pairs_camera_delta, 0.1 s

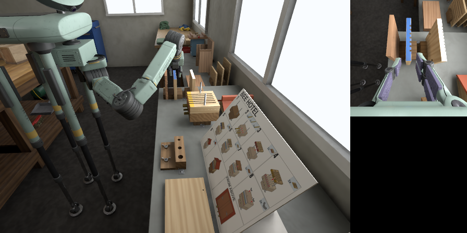R 0 -252 1033, 0 37 93, 100 -5 2, 36. Base. Camera 568, -2 -83 -56

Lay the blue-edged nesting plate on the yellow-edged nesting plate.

position x=-1 y=-2 z=+3 rotation rx=+0.2 ry=-0.2 rz=+0.8 | base forward=+0 left=+0 turn_left=+0.0
